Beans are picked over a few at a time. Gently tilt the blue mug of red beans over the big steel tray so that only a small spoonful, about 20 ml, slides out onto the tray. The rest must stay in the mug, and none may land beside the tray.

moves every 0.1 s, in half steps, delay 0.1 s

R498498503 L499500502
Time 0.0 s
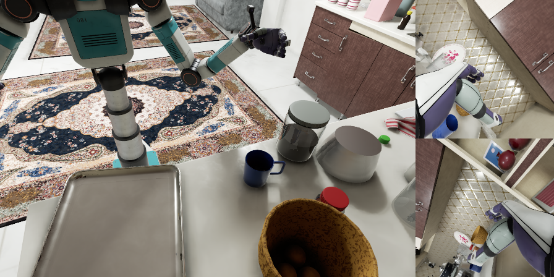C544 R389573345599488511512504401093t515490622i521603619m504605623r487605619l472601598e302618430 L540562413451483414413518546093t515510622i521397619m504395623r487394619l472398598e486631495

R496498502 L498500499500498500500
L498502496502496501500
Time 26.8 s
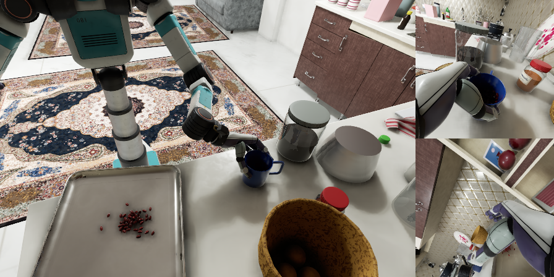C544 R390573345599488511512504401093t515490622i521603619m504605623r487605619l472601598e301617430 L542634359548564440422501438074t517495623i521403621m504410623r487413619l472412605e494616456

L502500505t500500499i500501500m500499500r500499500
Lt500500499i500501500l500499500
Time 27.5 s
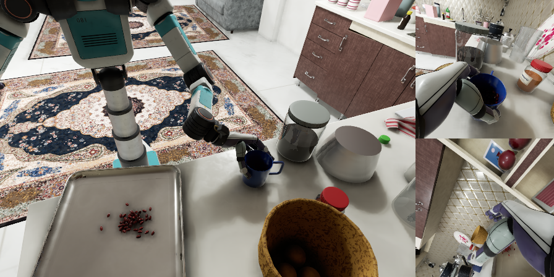C544 R390573345599488511512504401093t515490622i521603619m504605623r487605619l472601598e301617430 L542634360548564440422501438080t517500622i521400620m504409623r487411619l472411604e494616457

Lt498514499i500496499m500489500r500486500l500490495
Lt498508500l500493496
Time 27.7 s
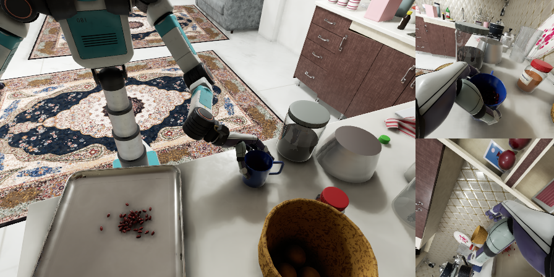C544 R390573345599488511512504401093t515490622i521603619m504605623r487605619l472601598e301617430 L542635360548564440422501438087t517503622i521400620m504402623r487404620l472405602e494616457

Lt499502500
L500496504t500498500
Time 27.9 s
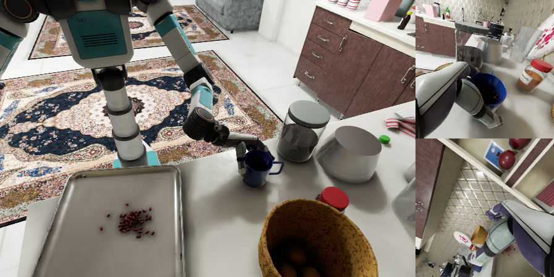C544 R390573345599488511512504401093t515490622i521603619m504605623r487605619l472601598e301617430 L542635360548564440422501438093t515512622i521397619m504396623r487395620l472400599e494616457

hold
hold
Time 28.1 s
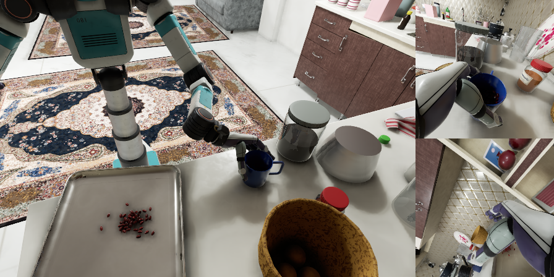C544 R390573345599488511512504401093t515490622i521603619m504605623r487605619l472601598e301617430 L542635360548564440422501438093t515511622i521396619m504395623r487394620l472399598e494616457

hold
L498496503
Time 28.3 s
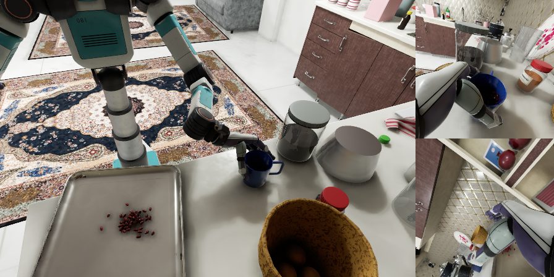C544 R390573345599488511512504401093t515490622i521603619m504605623r487605619l472601598e301617430 L543634360548564440422501438093t515510622i521396619m504395623r487394620l472398598e494616457

L495492504
L493484508
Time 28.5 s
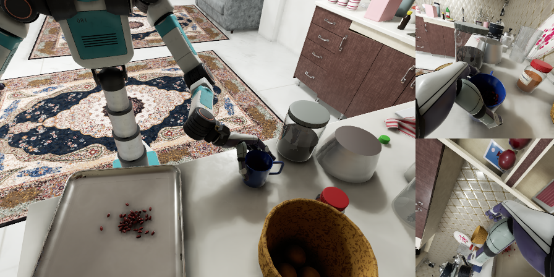C544 R390573344599488511512504401093t515490622i521603619m504605623r487605619l472601598e302617430 L543634359548564440422501438093t515510622i521396619m504395623r487394620l472398598e494616456

R499498506 L494470515
R502500501 L496458516
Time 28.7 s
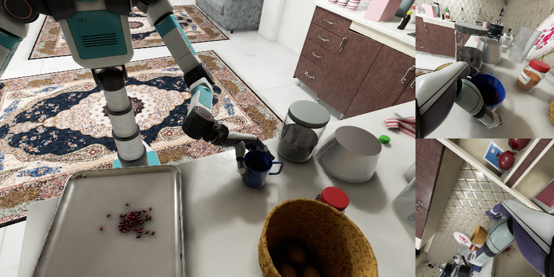C544 R389573345599488511511504401093t515490622i521603619m504605623r487605619l472601598e301617431 L541633359548564440422500438093t515510622i521396619m504395623r487394620l472398598e494616457

R503500499 L494444515
R500498500 L490430517
